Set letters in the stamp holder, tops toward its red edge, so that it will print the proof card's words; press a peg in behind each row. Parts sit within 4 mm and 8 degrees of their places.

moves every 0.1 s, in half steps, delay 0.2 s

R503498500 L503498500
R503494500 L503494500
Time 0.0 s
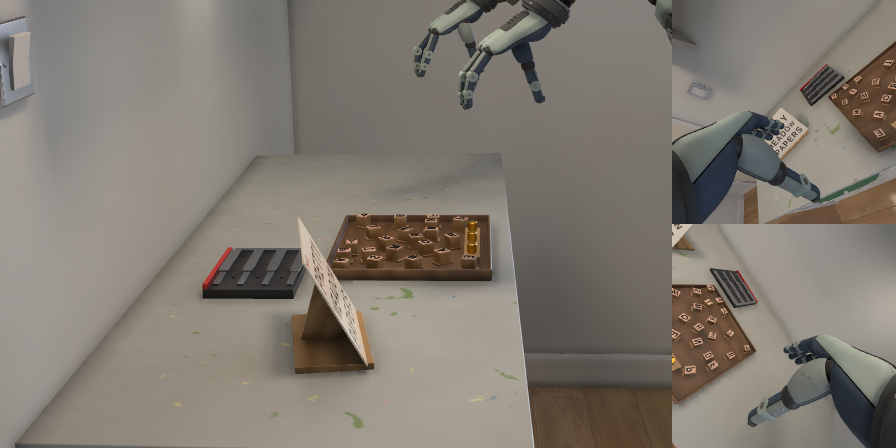C516 R547566726500600500400500492081t513490603i518589604m503590605r489590602e621500773 L555561622500600500600500509081t513510603i518411604m503411605r489410602e640497593

R503478500e499482499 L503480500e496482502
R501462501e497464497 L501462501e496464502
R501454501e497456497 L501452501e496456502
R503456500e497460497 L504456501e496458502
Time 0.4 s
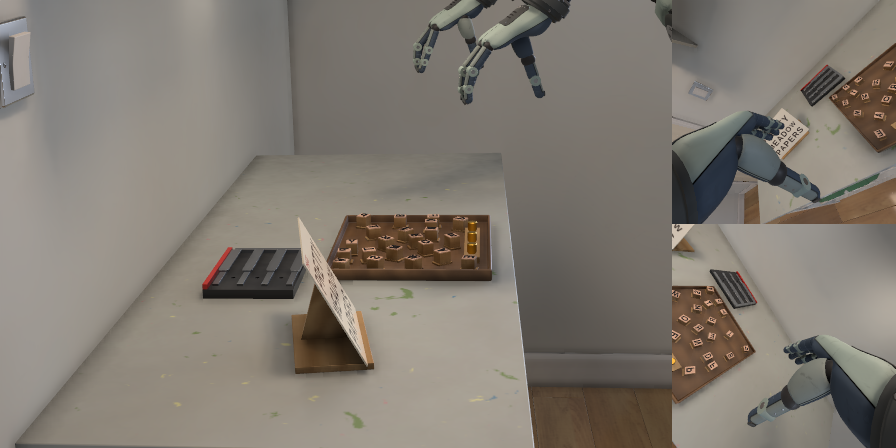C516 R547563725500600500400500492081t513490603i518589604m503590605r489590602e621499772 L555558622500600500600500509081t513510603i518411604m503411605r489410602e640496593

R503464500e496464499 L503466500e494462500
R503482500e494480500 L503482500e494478500
Re496496499
hold
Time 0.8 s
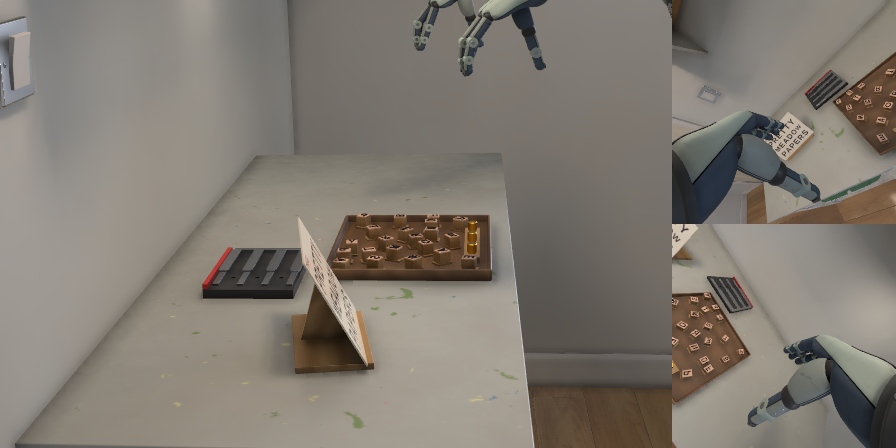C516 R547555726500600500400500492081t513490603i518589604m503590605r489590602e621490772 L555549622500600500600500509081t513510603i518411604m503411605r489410602e640486593

hold
hold
L503498500
B500507500
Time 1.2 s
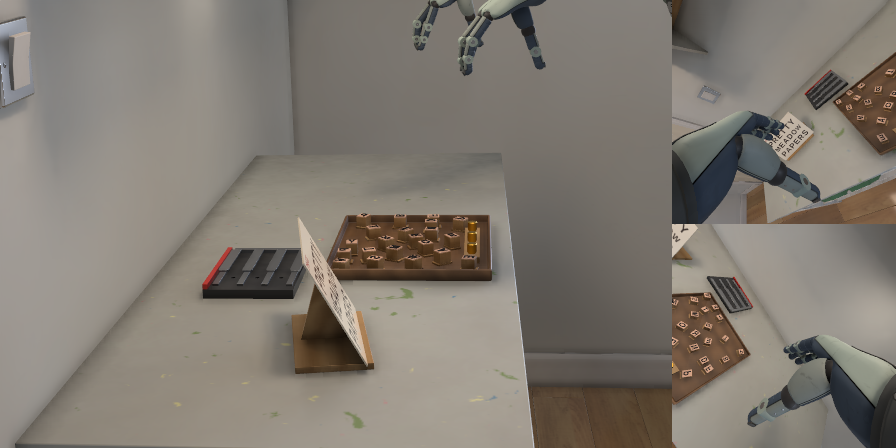C516 R547555725500600500400500492081t513490603i518589604m503590605r489590602e621489773 L555550622500600500600500509081t513510603i518411604m503411605r489410602e640486593

B500521500
B500534500
B500541500
B500540500
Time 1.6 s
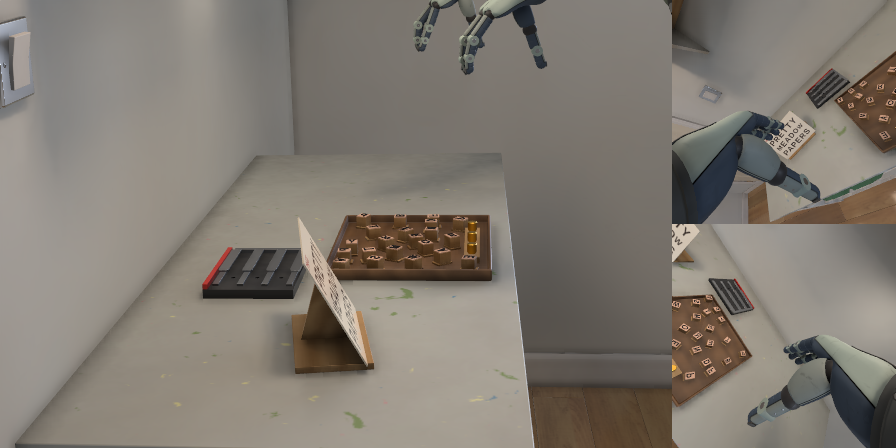C516 R548555722500600499400500492081t513490603i518589604m503590605r489590602e621489769 L555549618500600499600500509081t513510603i518411604m503411605r489410602e640486589

B500530500
B500514500
B503505500
B509509500
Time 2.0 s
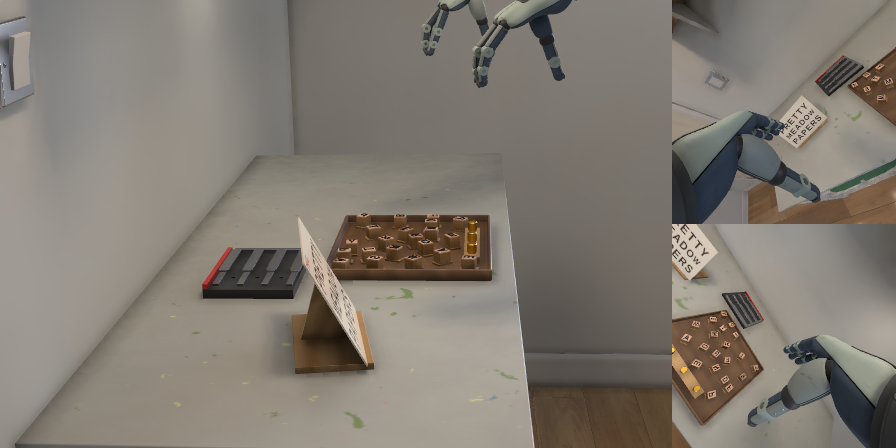C516 R549554702500600501400500492081t513490603i518589604m503590605r489590602e622489753 L557550598500600501600500509081t513510603i518411604m503411605r489410602e642486573

B516519500
B523528500
B528536500
R499498486 B533542501
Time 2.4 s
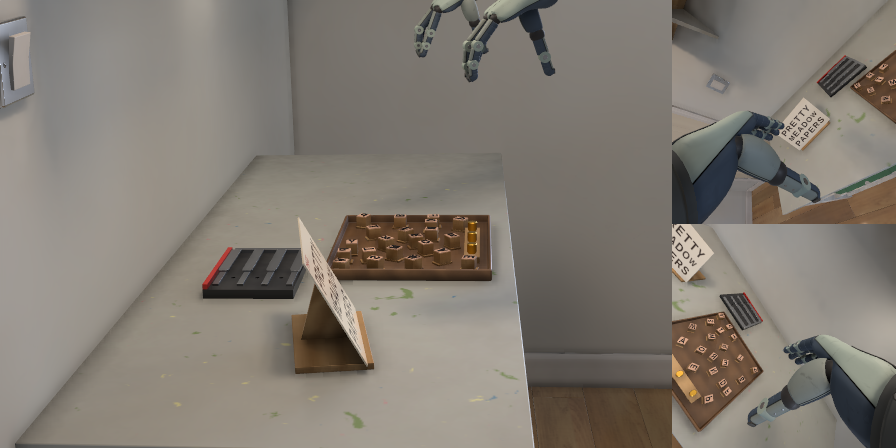C516 R544555699500600499400500492081t513490603i518589604m503590605r489590602e616489744 L551549595500600499600500509081t513510603i518411604m503411605r489410602e636486565

B536547501
B539550500
B541551500
B542552500
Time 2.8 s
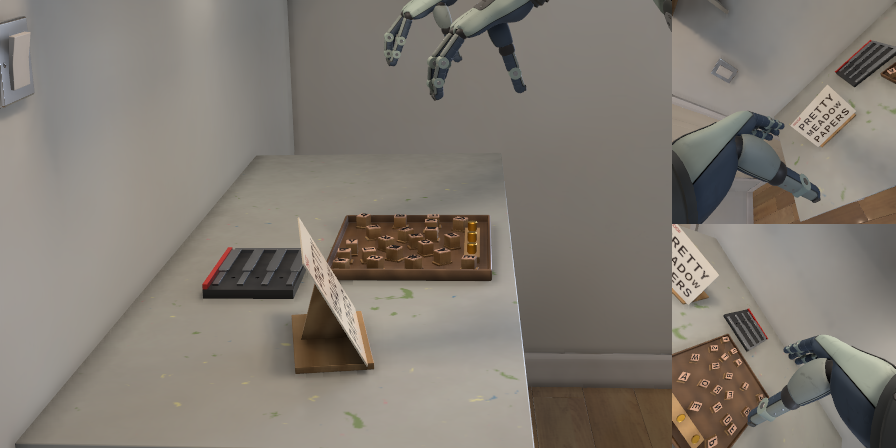C516 R530555676500600500400500492081t513490603i518589604m503590605r489590602e603489723 L537549572500600500600500509081t513510603i518411604m503411605r489410602e623486544

B541552500
B540551500
B537548501
B534543501
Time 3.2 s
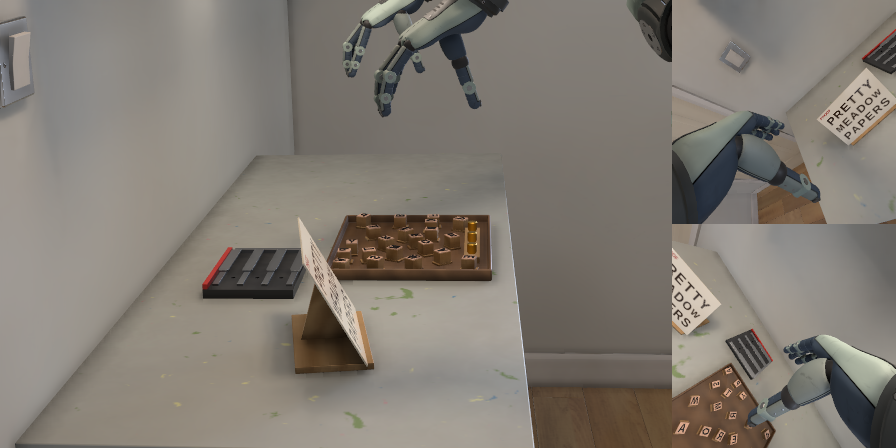C516 R514555652500600500400500492081t513490603i518589604m503590605r489590602e587489699 L521550548500600500600500509081t513510603i518411604m503411605r489410602e607486520

B529537500
B524530500
B518523500
B512514500
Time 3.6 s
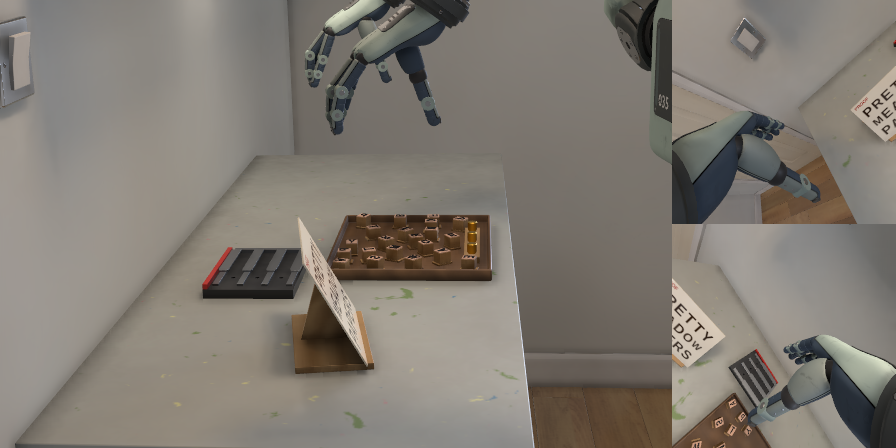C516 R502555634500600500400500492081t513490603i518589604m503590605r489590602e576489682 L510550530500600500600500510081t513510603i518411604m503411605r489410602e596486502

B505506500
hold
hold
hold
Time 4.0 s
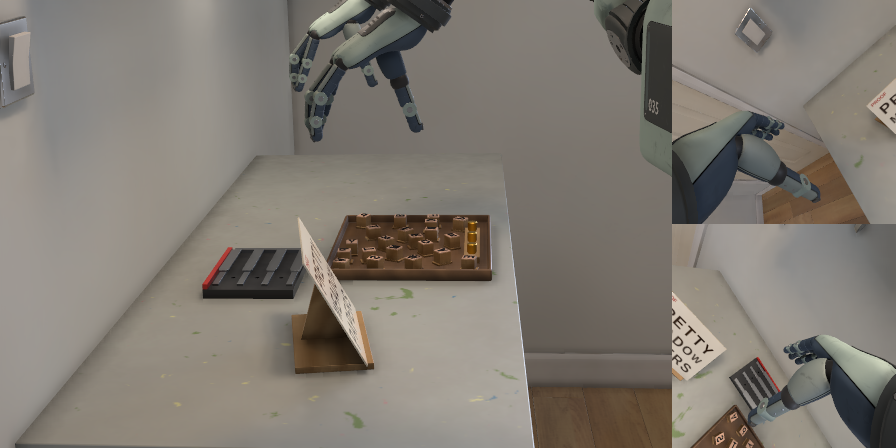C516 R500555630500600500400500492081t513490603i518589604m503590605r489590602e573489678 L508550526500600500600500510081t513510603i518411604m503411605r489410602e593486498

hold
hold
hold
hold
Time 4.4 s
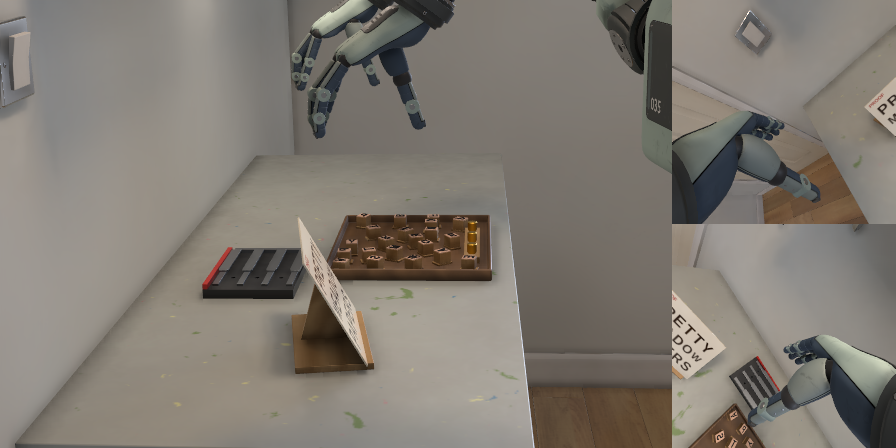C516 R500555630500600500400500492081t513490603i518589604m503590605r489590602e573489678 L508549527500600500600500510081t513510603i518411604m503411605r489410602e593486498

hold
hold
Ri499500500m500490501r500495501
Ri497500500m500463490r500472498
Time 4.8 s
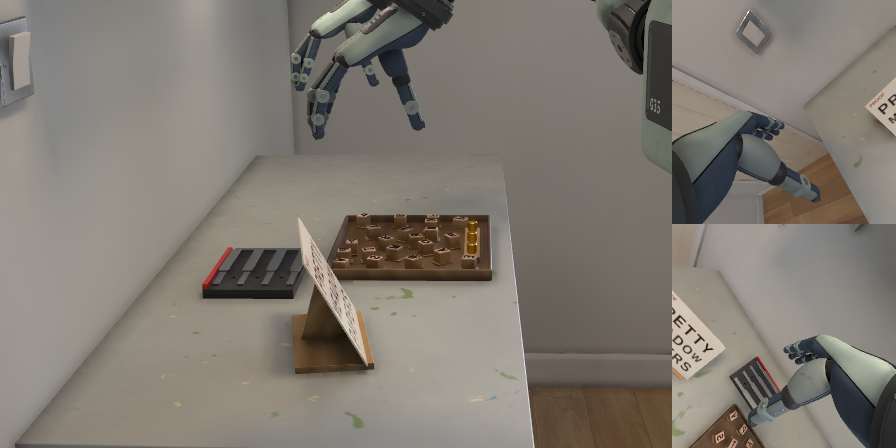C516 R500555630500600500400500492081t513490603i518589604m503590605r489590602e573489677 L508549527500600500600500510081t513510603i518411604m503411605r489410602e593486498

Ri496500500m501450470r501448478
Ri496500500m502462462r502453460
Rm502482470r501474458
Rm501496486r501493474
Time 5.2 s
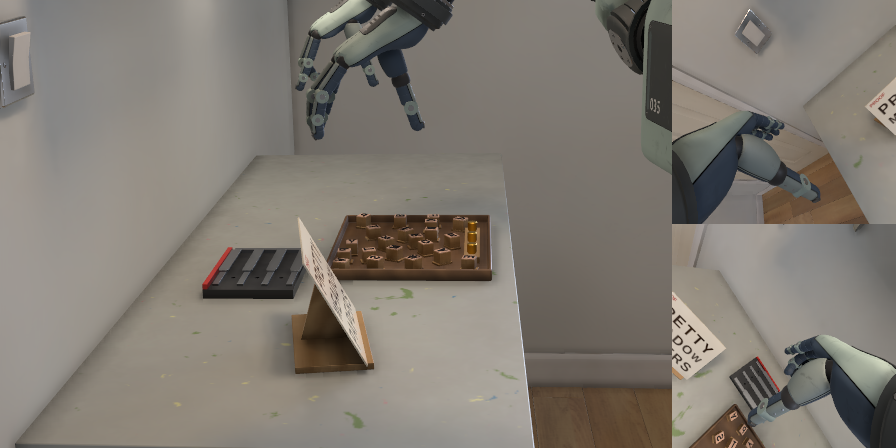C516 R500555630500600500400500492065t513490603i515589604m504545587r491548592e573489677 L508550526500600500600500510081t513510603i518411604m503411605r489410602e593486498

Rm500498494
Rm500500496r500500496
R504504504500502500500t500503501i500497501m500500497r500500498
R508516512500506500500t500506501i500493501
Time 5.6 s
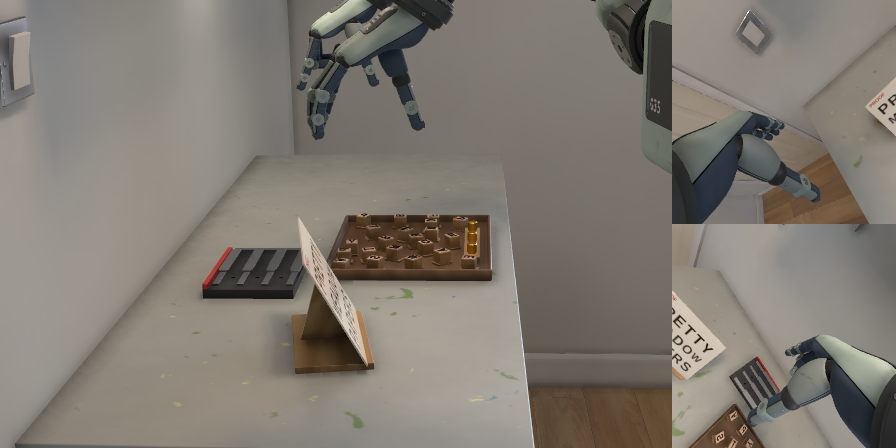C516 R500555630500600500400500492060t513489603i513588604m505536564r492534557e573489677 L508549526500600500600500510081t513510603i518411604m503411605r489410602e593486498

R512536526500514500500t500509501i500490501
R520560544500522500500t500511501i500490500
R527584556500528500500t500511500i500493499
R529604563500532500500t500511500i500494499
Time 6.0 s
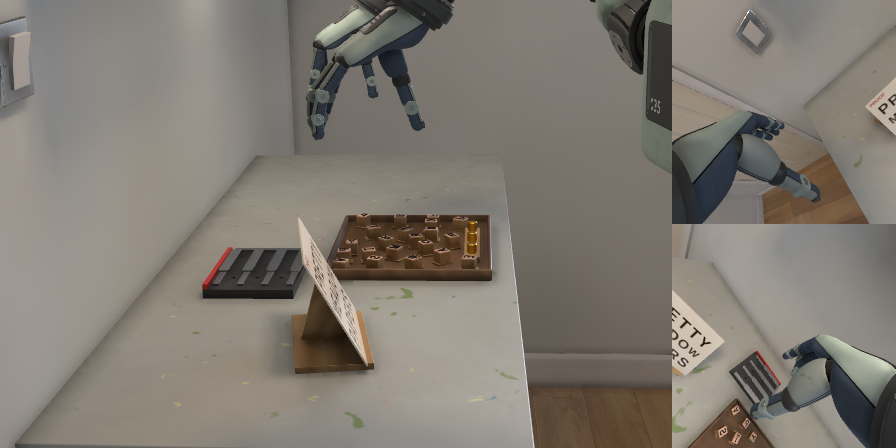C516 R501561634500600500400500499048t513497605i513578607m505537563r492534556e573490679 L508550526500600500600500510081t513510603i518411604m503411605r489410602e593486498

R532614566500532500500t500510500i500492500
R535616566500532500500t500504500i500496500e469550523
R539616564500532500500t500502500i500495500
R542618564501532501500t500502500
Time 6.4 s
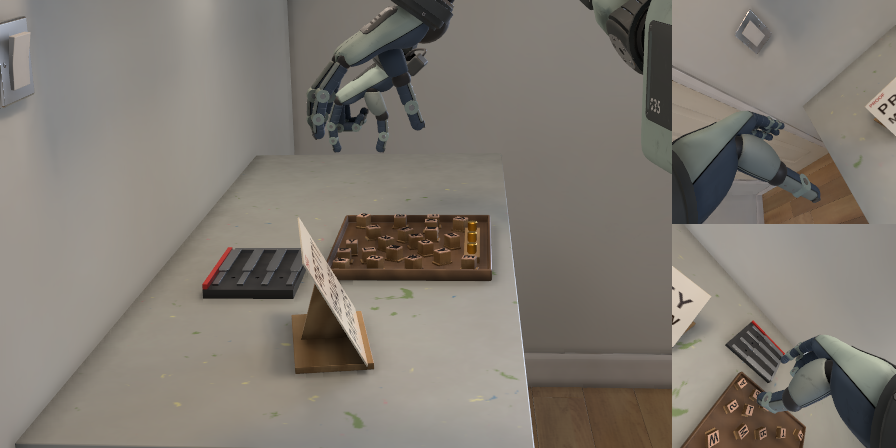C516 R508584648501600500403501522031t513509605i513569606m505537563r492534556e570497684 L508549527500600500600500510081t513510603i518411604m503411605r489410602e593486498

R543610563501532501500t500503500
R545596558500532500500t500501500i500497500
R540574549499526501500t500513498i501486498m500500498r500500498
R527548532499518501500t500502500i499500500m500500499r500500499e488536511
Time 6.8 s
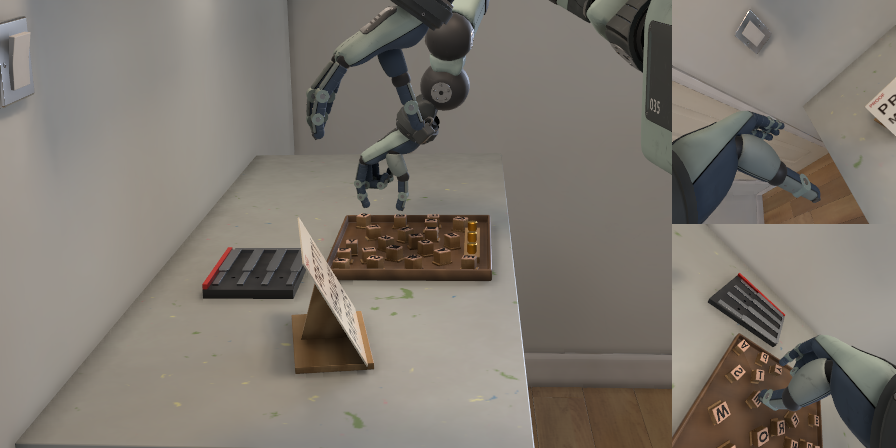C516 R517608662500600500411500545027t513512605i513566605m505537563r492534556e562508687 L508549527500600500600500510081t513510603i518411604m503411605r489410602e593486498

R515524519500510500500i500503500m500500501r500500501e492522503
R508510509m500500501r500500501e494510498
R503504503i500503500e497506500
R503500500e499504499 L501500499
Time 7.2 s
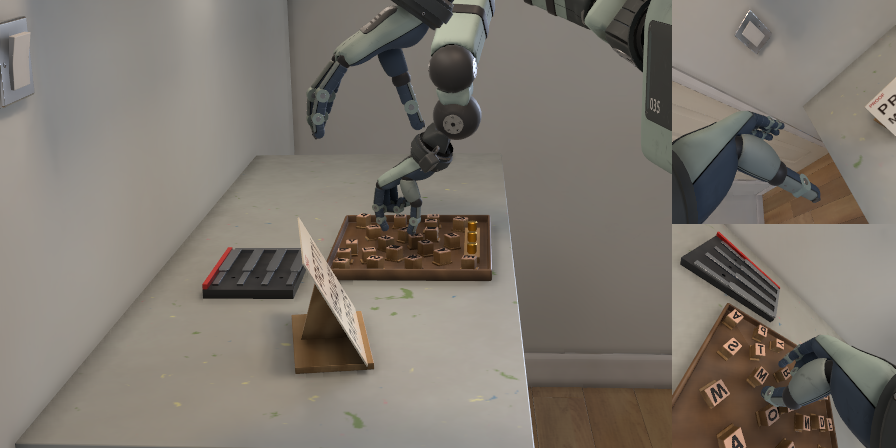C516 R522618668500600500417500555022t513515605i513563605m505537562r492534555e559516689 L508549527500600500600500510081t513510603i518411604m503411605r489410602e593486498

R503498500500502500500e497502497
hold
hold
hold
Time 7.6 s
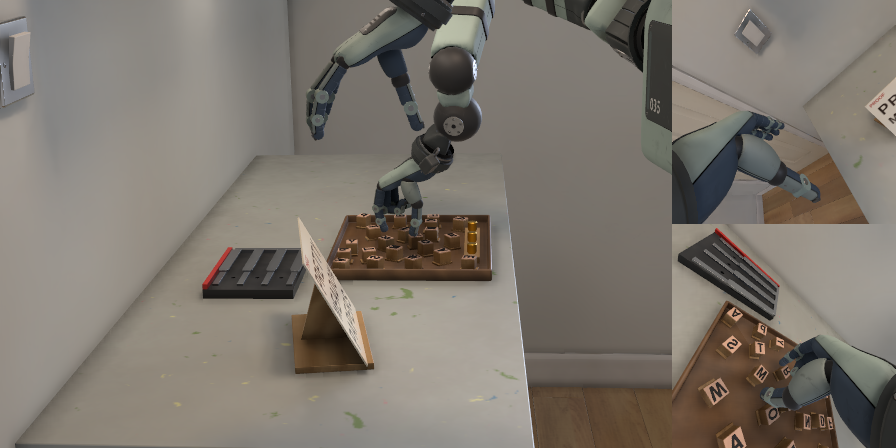C516 R522618668500600500417500556024t513514605i513565605m505537562r492534556e559516689 L507550527500600500600500510081t513510603i518411604m503411605r489410602e593486498

hold
hold
R504498498
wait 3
R496506496t500505500i500497500
R490516491t500506500i500495500
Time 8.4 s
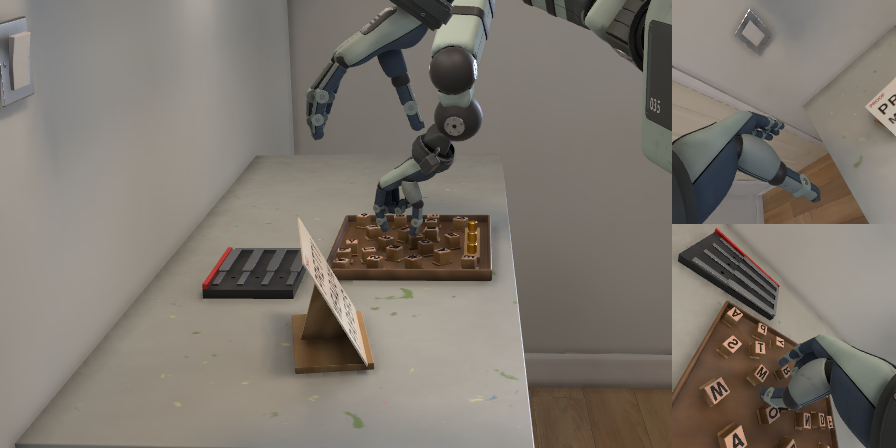C516 R522618668500600500417500556024t513514605i513565605m505537562r492534556e559516689 L507550527500600500600500510081t513510603i518411604m503411605r489410602e593486498

R491522492t500506500
R498524496t500505500i500495500
R503522500t500505500i500495500
R503518500t500505500i500495500
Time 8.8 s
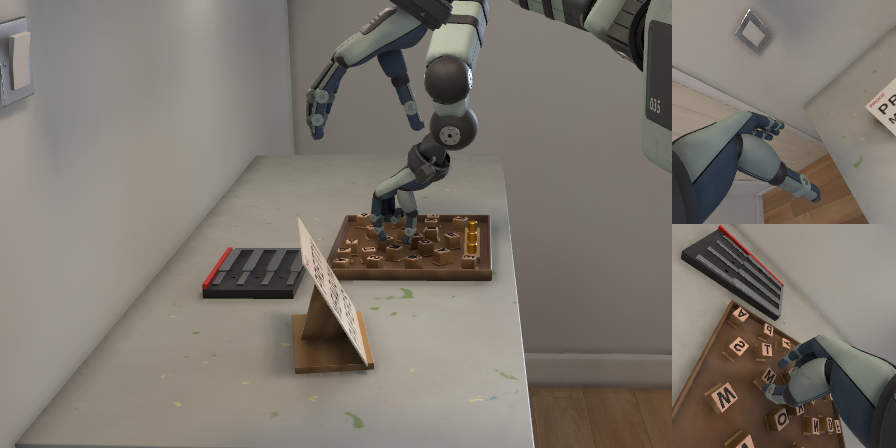C516 R520622667500600500417500556016t513520605i513561605m505537562r492534556e556518687 L507550526500600500600500510081t513510603i518411604m503411605r489410602e593486498

R503510500t500505500i500495500
Rt500505500i500495500
Rt500503500i500495500
Rt500505498i500495498
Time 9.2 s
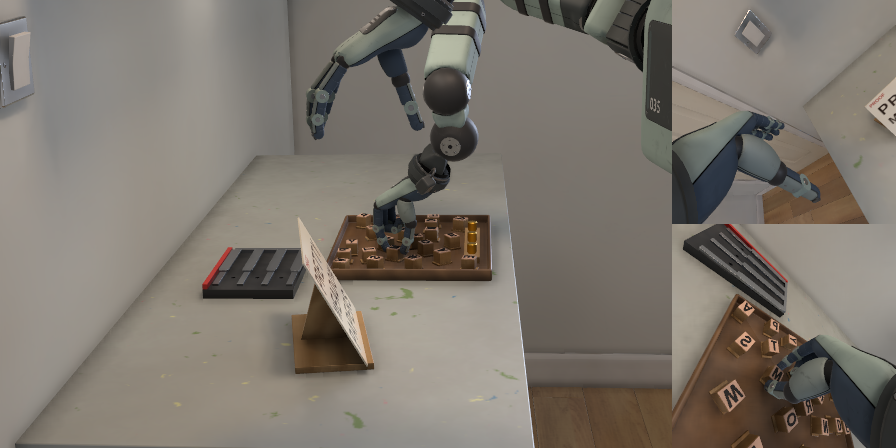C516 R521625667500600500417500556009t513525605i513556606m505537562r492534556e554521686 L508550527500600500600500510081t513510603i518411604m503411605r489410602e593486498

Rt500510497i501490497m500500497r500500498
Rt501515494i502486495
R501500499t501515495i502487496r500500497
Ri502486495m500500497
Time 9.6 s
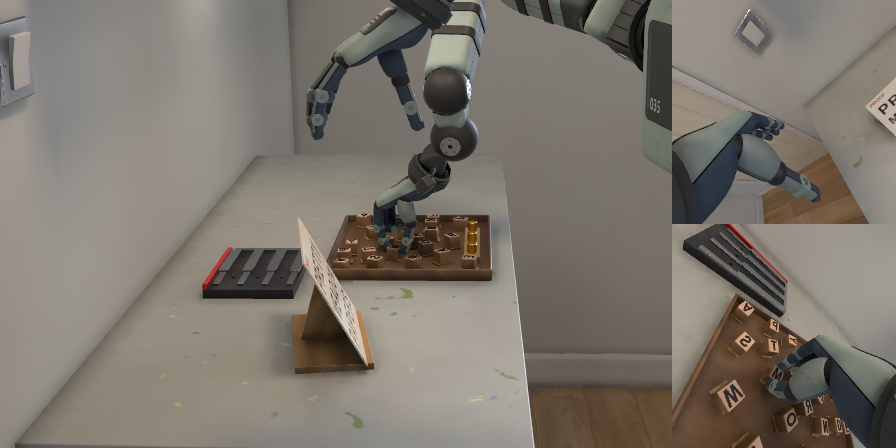C516 R521625667500600500417500556007t513526605i513554605m505537561r492534555e554521686 L507550527500600500600500510081t513510603i518411604m503411605r489410602e593486498

Rr500500498
Rm500500497r500500498
R501496501
R501482501m500500497r500500498
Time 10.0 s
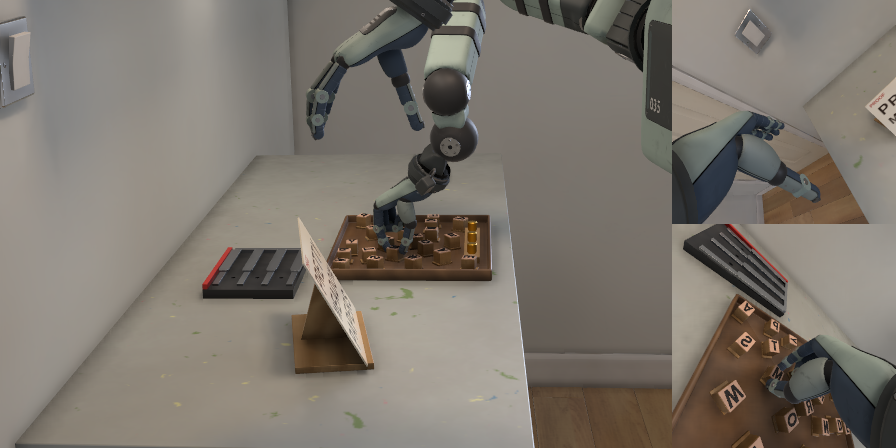C516 R520625667500600500417500556006t513527604i513554605m505537557r492534552e554521686 L507550527500600500600500510081t513510603i518411604m503411605r489410602e593486498

R501464499
R498452496500498500500i502486496m500500498r500501498
R487450491500494500500
R457466476500488500500m500501498r500501498
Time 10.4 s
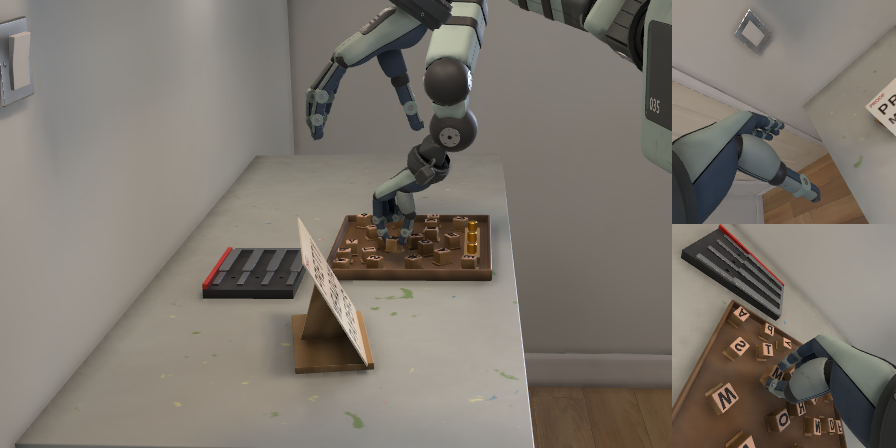C516 R520620667500600500417500556006t513527604i513554605m506537555r492534550e556518687 L507550527500600500600500510081t513510603i518411604m503411605r489410602e593486498

R425486461501480501500e482502478
R403496449501474501500
R395500444500472500500
R393500440499472501500r500501499
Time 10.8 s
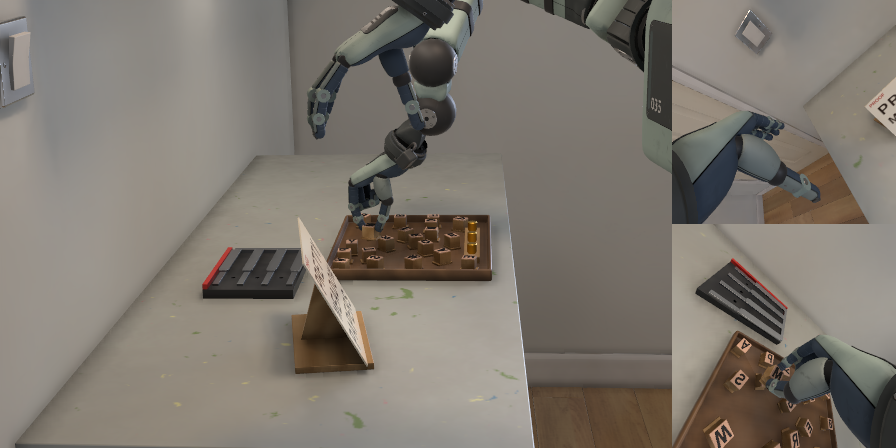C516 R509615661500600501411500546007t513527604i513554605m506538553r492535548e556515685 L508549527500600500600500510081t513510603i518411604m503411605r489410602e593486498

R394500441499472501500
R394500441500470503500
R399502445500472503500
R422502458499480501500
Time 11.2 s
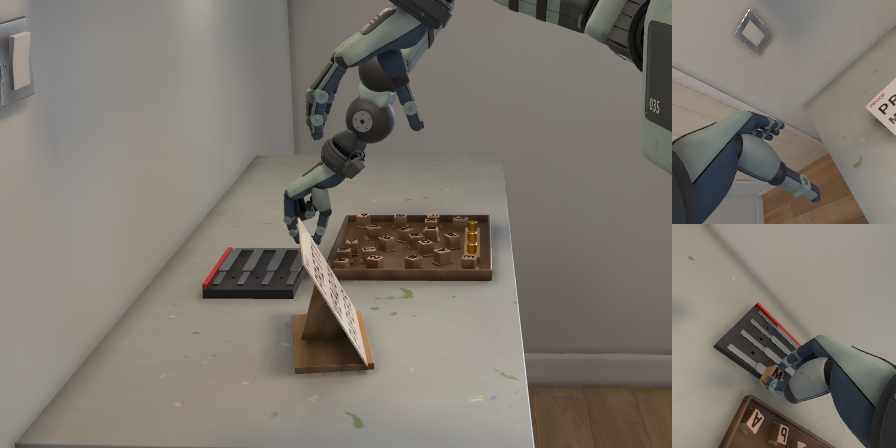C516 R485615649500600500404500527007t513527604i513554605m506538553r491536547e548518675 L507550526500600500600500510081t513510603i518411604m503411605r489410602e593486498

R452502473499486501500
R477500487
R493498496499498501500
R500498500
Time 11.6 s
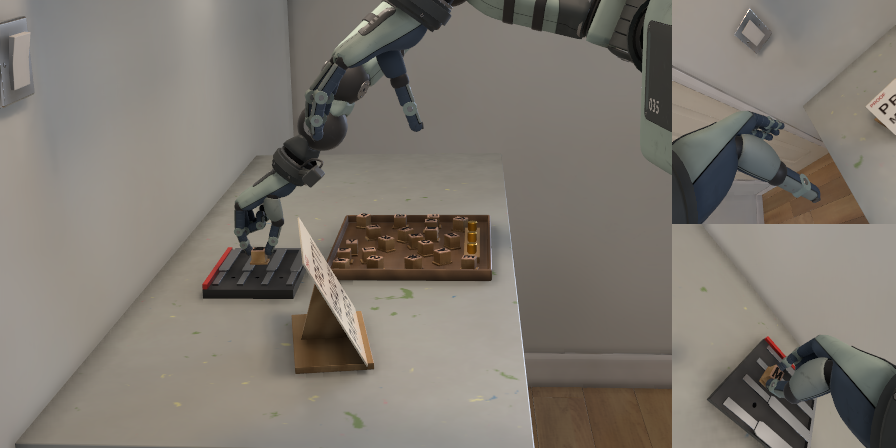C516 R469616640499600500401499513007t513527604i513554605m506538553r491536547e542523664 L507550526500600500600500510081t513510603i518411604m503411605r489410602e593486498

hold
hold
hold
R500506506501500511500
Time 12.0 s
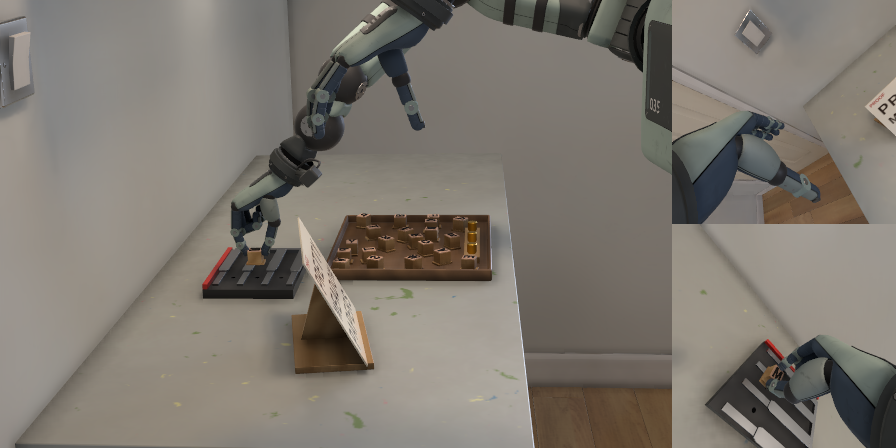C516 R469616640499600500401499512007t513527604i513554605m506538553r492536547e542524664 L508550526500600500600500510081t513510603i518411604m503411605r489410602e593486498

R501514511503498521500
R502520510503498521500
R503520508503500518500
R505516515
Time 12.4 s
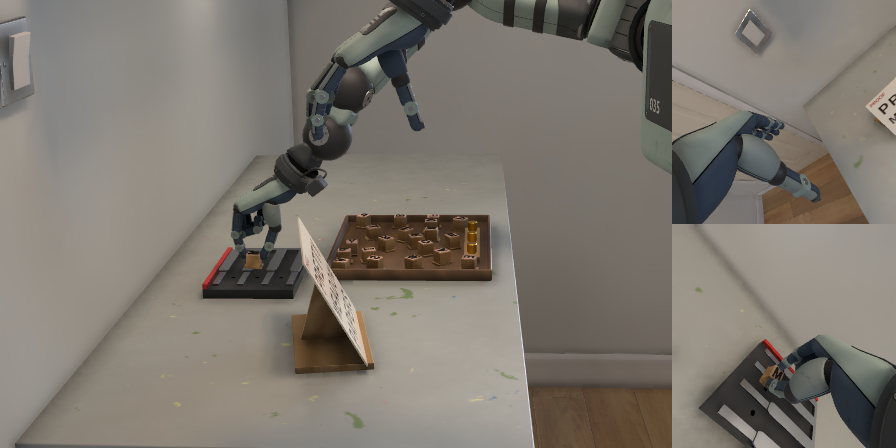C516 R468618642490599501401489512007t513527604i513554605m506538553r491536547e542525666 L508550526500600500600500510081t513510603i518411604m503411605r489410602e593486498

R506508521
R505506515500500503500
R503506505
R507504501500500500500e499510504
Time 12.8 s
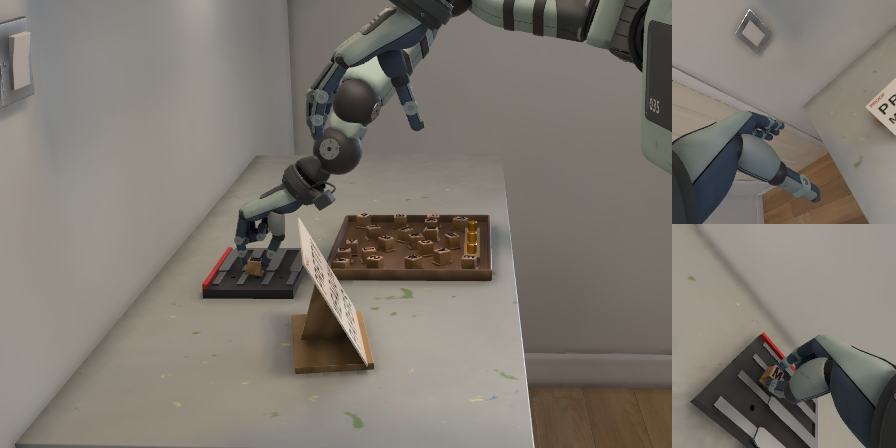C516 R468621645483599502402483512007t513527604i513554605m506538553r492536547e542527668 L507550526500600500600500510081t513510603i518411604m503411605r489410602e593486498

R510500498
R508500499500500494500
R504500498498500487500
R500502497497500482500
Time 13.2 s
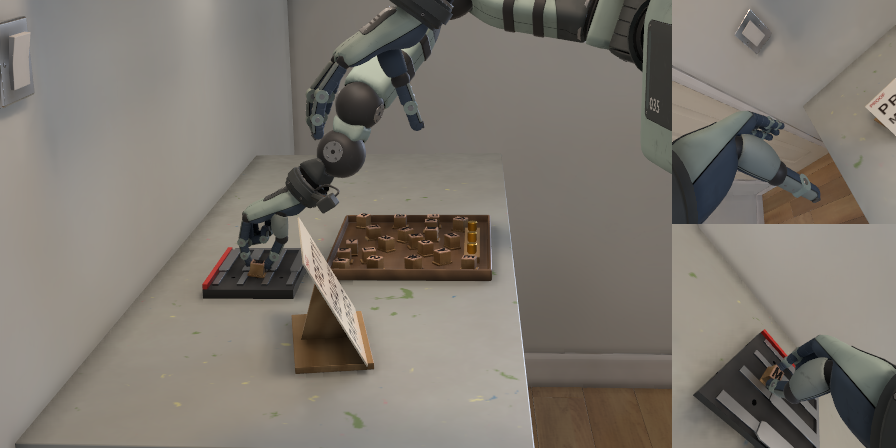C516 R469622645484599502402484512007t513527604i513554605m506538553r491536547e543528669 L507550526500600500600500510081t513510603i518411604m503411605r489410602e593486498

R499504499499500480500
R499504499499500486500
R499502499
hold
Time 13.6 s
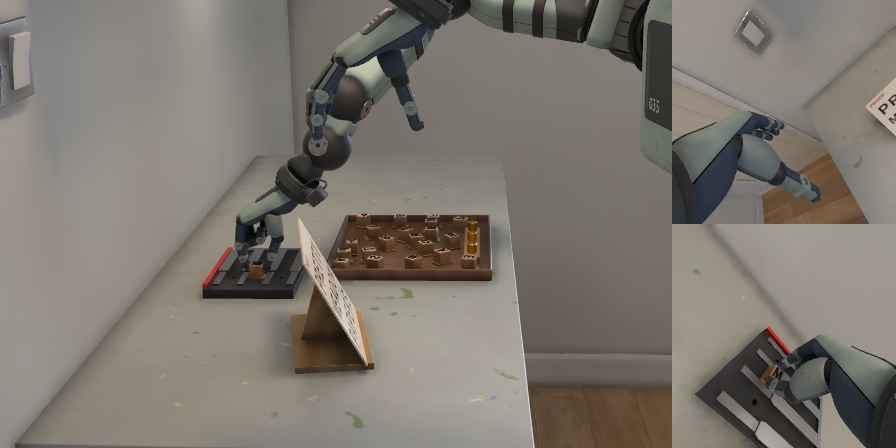C516 R469623645496600500401496512006t513527604i512554606m506538553r492536547e542528667 L507550526500600500600500510081t513510603i518411604m503411605r489410602e593486498

hold
hold
R501500501t501510497i502489496
Rt500503499i500496499
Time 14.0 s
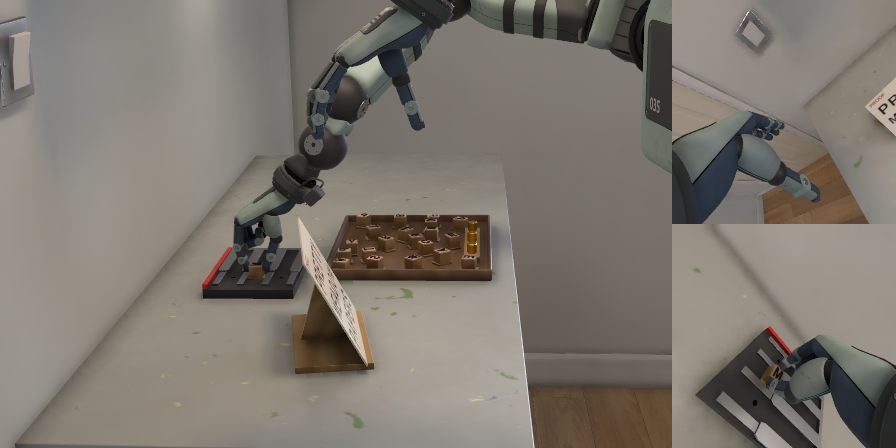C516 R468623645497600500401497512007t513527604i513554605m506538553r492536547e542528666 L508550526500600500600500510081t513510603i518411604m503411605r489410602e593486498

Rt500499500i500501500
hold
Ri500501500
R503496500t500499500i500501500
R503484500t500497500i500503500
R503474500t500492500i500506500m500499503r500499502
R506466502500496500500t500490500i500508500m500500505r500498505
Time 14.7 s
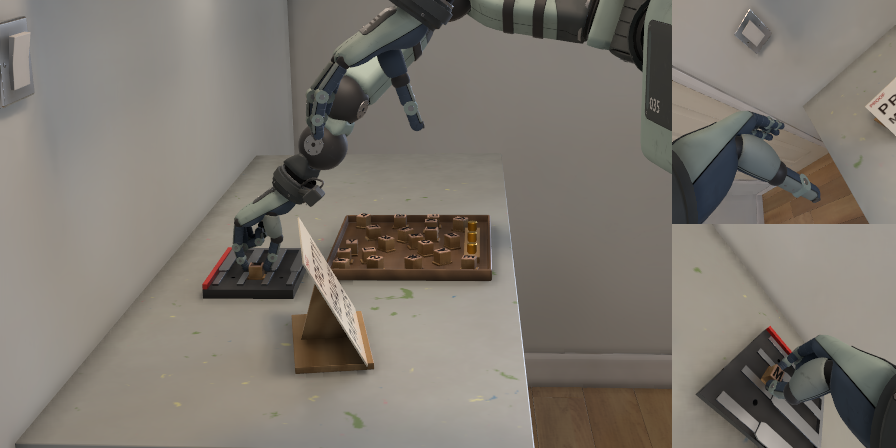C516 R469623645497600500401497512010t512525604i512557606m506538553r491536547e542528666 L507550526500600500600500510081t513510603i518411604m503411605r489410602e593486498

R515464508500490500500t500491500m500500505r500498505
R539474519500470500500m500500505r500499505
R567488530500448500500m500500504r500500504
R595496544501428499500m500499504r500500503e566486604
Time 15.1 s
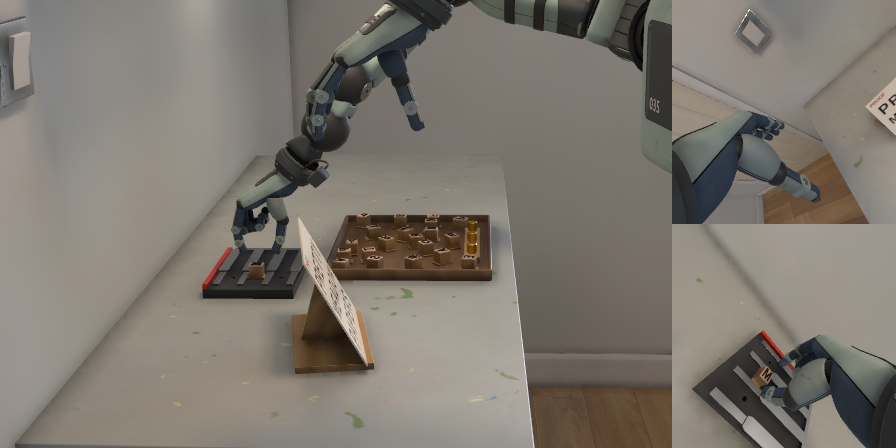C516 R472616647497600500400497501024t512515604i512565606m506537558r492534552e546522672 L507550526500600500600500510081t513510603i518411604m503411605r489410602e593486498

R614498553501412499500r500500502
R622498555499404499500
R624498553499404499500
R624498553500404500500
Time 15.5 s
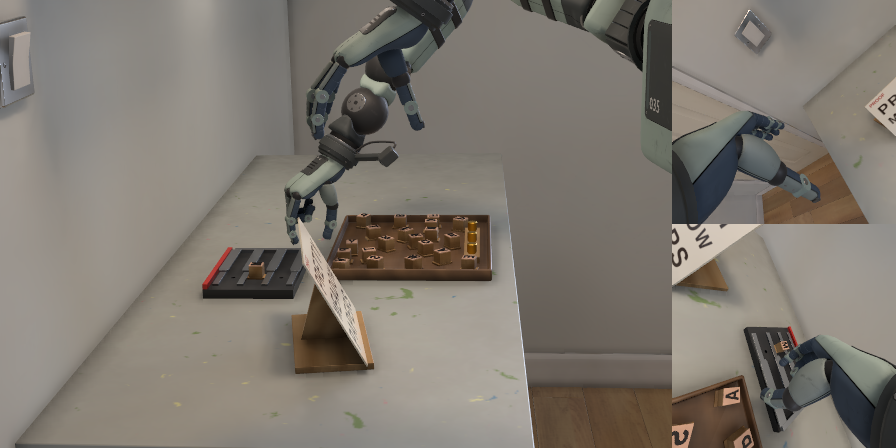C516 R492616655498600500413498452025t512514604i512565606m506536562r492534555e558519689 L508549527500600500600500510081t513510603i518411604m503411605r489410602e593486498

R624500553501404499500
R624502553501404499500
R622506555501404499500
R617508552504408498500
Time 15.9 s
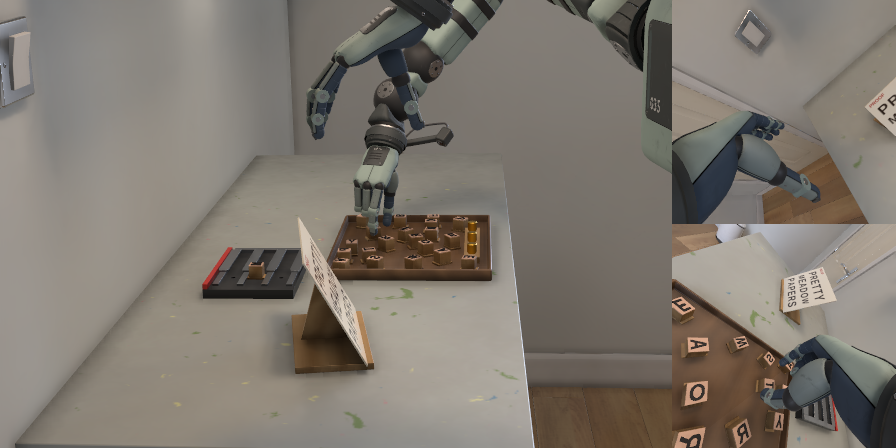C516 R518616666499600499465498406025t512514604i512565606m506536562r492534555e572517701 L508550527500600500600500510081t513510603i518411604m503411605r489410602e593486498

R606510546504416498500
R577508534501440499500e474482469
R548506521501464499500e482494481
R526504513501482499500
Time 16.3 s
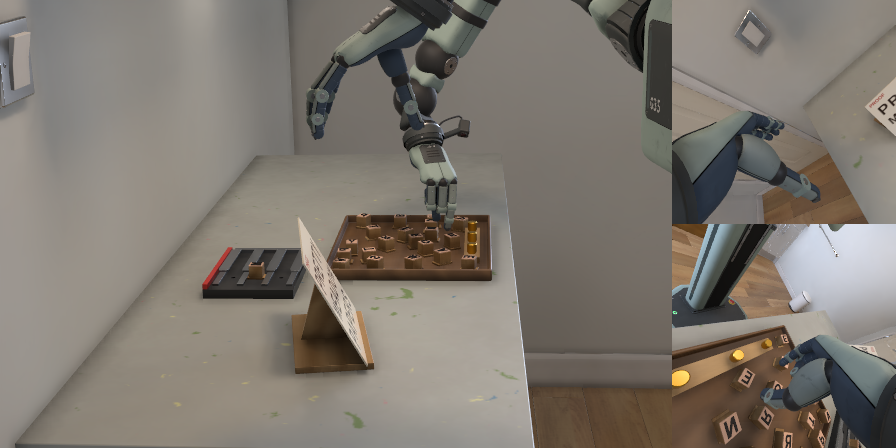C516 R542618676499600499528499404025t512514604i512565606m506536562r492534555e570510696 L507550527500600500600500510081t513510603i518411604m503411605r489410602e593486498

R512502505501492499500
R506500502
hold
hold
